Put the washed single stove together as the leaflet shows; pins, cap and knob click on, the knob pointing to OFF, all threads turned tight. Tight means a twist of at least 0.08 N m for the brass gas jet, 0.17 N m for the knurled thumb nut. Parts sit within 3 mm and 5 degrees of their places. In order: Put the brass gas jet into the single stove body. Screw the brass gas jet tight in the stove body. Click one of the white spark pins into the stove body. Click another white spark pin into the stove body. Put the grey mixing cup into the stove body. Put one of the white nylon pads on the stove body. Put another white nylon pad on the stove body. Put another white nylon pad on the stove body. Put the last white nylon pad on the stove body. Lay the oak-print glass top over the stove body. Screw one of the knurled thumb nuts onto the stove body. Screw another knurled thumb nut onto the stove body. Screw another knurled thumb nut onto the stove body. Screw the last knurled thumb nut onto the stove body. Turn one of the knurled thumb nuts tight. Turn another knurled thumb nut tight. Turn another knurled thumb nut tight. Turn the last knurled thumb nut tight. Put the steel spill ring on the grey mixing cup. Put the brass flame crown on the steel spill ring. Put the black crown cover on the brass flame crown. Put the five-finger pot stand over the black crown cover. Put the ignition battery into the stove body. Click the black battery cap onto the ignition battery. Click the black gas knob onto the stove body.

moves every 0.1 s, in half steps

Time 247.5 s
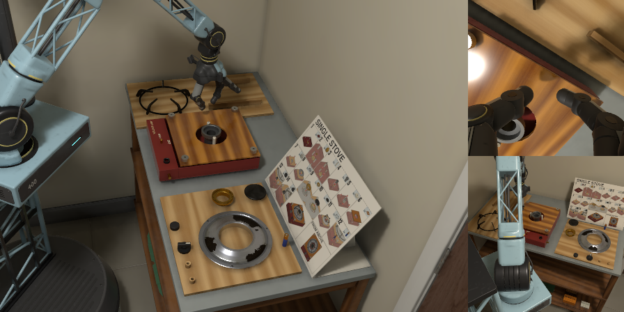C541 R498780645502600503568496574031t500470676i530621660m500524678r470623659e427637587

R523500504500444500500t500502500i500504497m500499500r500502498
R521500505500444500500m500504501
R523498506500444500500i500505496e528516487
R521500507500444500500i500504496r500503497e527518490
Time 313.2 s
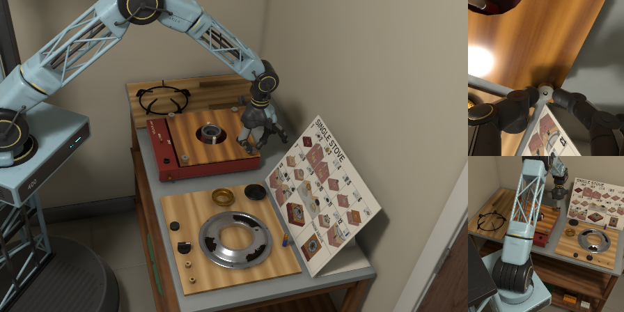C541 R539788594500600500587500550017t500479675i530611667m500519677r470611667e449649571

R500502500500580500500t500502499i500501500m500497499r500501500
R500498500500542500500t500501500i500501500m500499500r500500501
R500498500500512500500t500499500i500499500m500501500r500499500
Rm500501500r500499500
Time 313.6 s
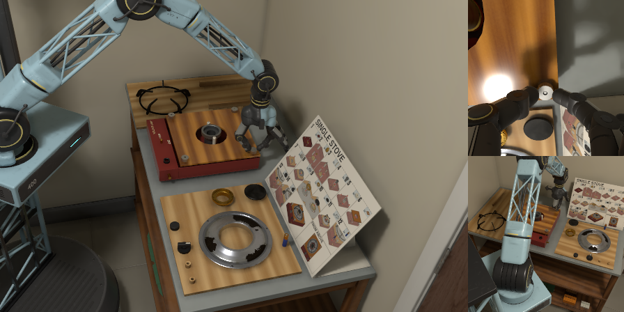C541 R539788594500600500599500514018t500478675i530611667m500519677r470611667e448650576

Rt500499500m500502500
Rt500498500m500502500
Rt500497500i500501500m500503500
R500498500500484500500t500497500
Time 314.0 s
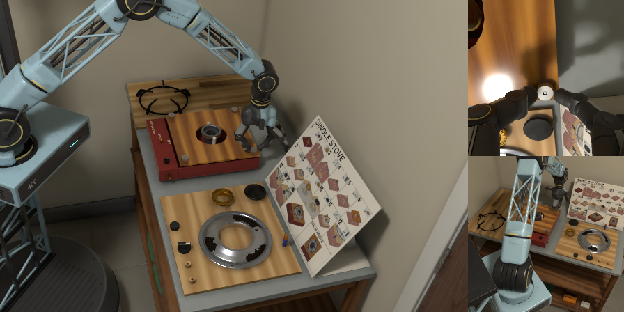C541 R539788594500600500599500516023t500476675i530611667m500522677r470611667e448650576

R500498500500448500500i500502499r500502499
R500498498502418500500i500507495m500502500r500508495
R500500498502408500500i500510493r500509494
R500500500500406500500t500499500i500509493r500509493e511498466
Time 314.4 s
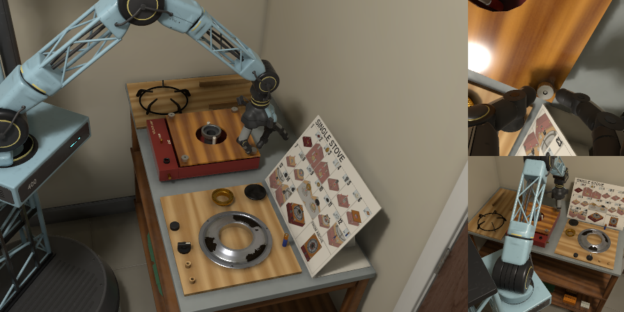C541 R539788594500600500572500569026t500474675i530619662m500524677r470619662e450649568

R498500500500406500500i500507495r500506495
R498500500500406500500m500501501r500504496
R500498498500406500500i500503498r500503498
R500500500500406500500
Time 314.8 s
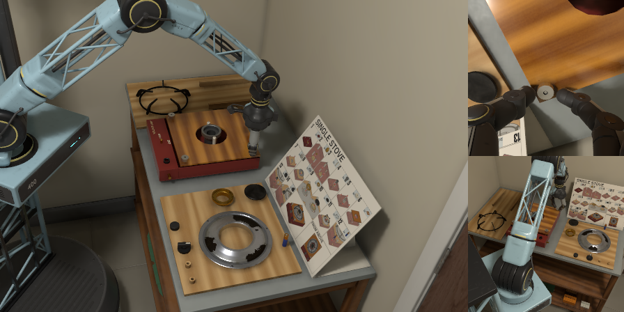C541 R539788595500600500508500600028t500473676i530625657m500525678r470624657e453649560

R500500500500406500500
R500500498500408500500
R498500498500408500500i500501499
R498500500500406500500e511508466
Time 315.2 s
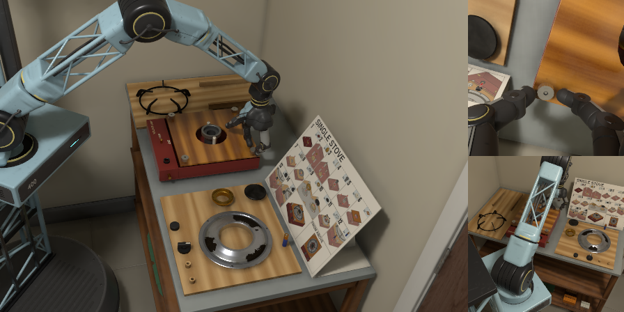C541 R539788595500600500440500580028t500473676i530623658m500525678r470625657e456650551

R500502500500406500500
R500502500500406500500i500502498
R500502498500410500500m500498500
R500500498500436500500t500504501i500502498m500494500
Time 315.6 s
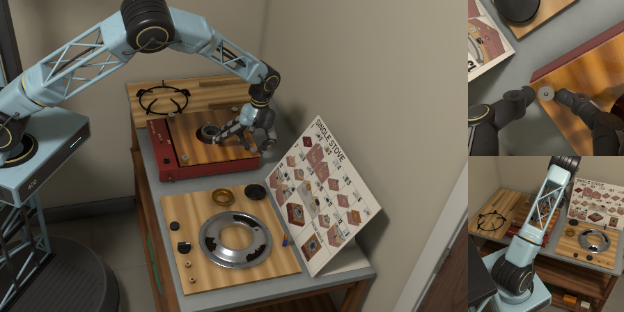C541 R539788594500600500403500525027t500473676i530623659m500524678r470625657e459653543

R500500500500470500500
R498500500500522500500t500505500i500502498m500494500
R500500500500570500500t500506500m500499500
R500500502502592500500t500501499m500498499
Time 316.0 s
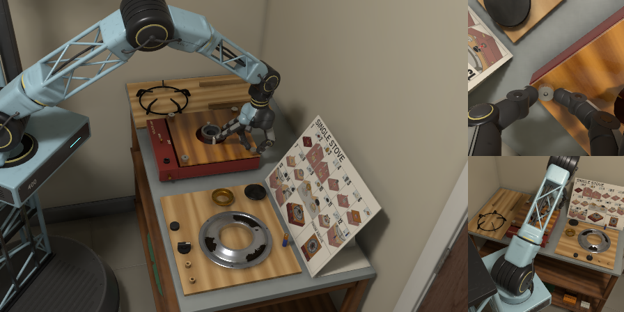C541 R539788594500600500413500549020t500478676i530622659m500521679r470625657e459652544

R500500502500596500500t500505498i500501499m500491496r500498501
R500500500500596500500t500509497i500498502m500484494r500495505e485490547
R500500500500596500500t500511496i500494505m500481493r500493506
R500500500500596500500t500507497i500493506m500489496r500492506
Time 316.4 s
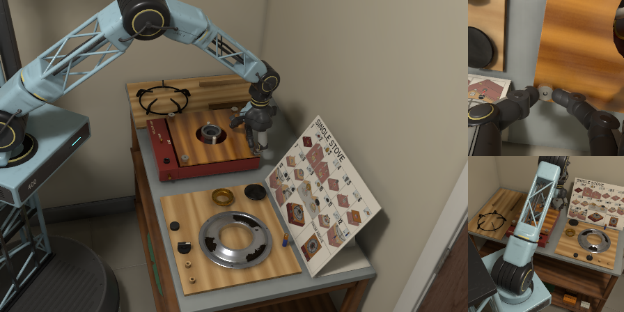C541 R539788595500600500469500595016t500479676i530618663m500518677r470619662e455650553

R502500500500596500500t500504498i500496503m500494498r500492506
R502502500500596500500t500504499i500499500r500494504
R500502498500596500500i500502498r500495503
R500502498500598500500i500499500r500498502
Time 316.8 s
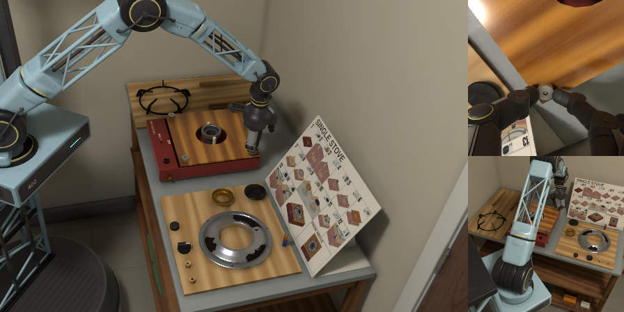C541 R539788595500600500541500591016t500479676i530615665m500518678r470611667e452649562

R500502500500598500500i500497502e487502549
R500502500500596500500
R500502500500596500500r500501499
R500502498500596500500r500503498
